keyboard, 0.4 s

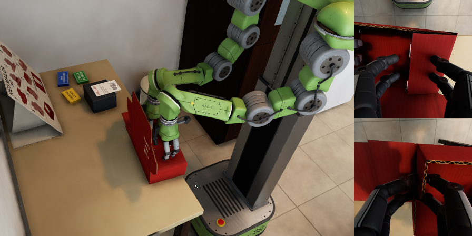R -10 1030 964, -11 99 -11, 47 -4 -88, 0, tips 19 4 140, 18 17 145, -18 7 142, -18 -6 142. L 55 959 810, -1 100 3, 45 3 -89, 55, tips 18 37 147, 18 -33 146, -18 -33 146, -18 39 146. Base. Camera 1062, 8 70 71, 99 -11 0

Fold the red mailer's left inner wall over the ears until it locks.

L> d7 r45 s15 i3 j1 x10 index 0 -4 0 middle 0 -3 0 ring 0 3 0
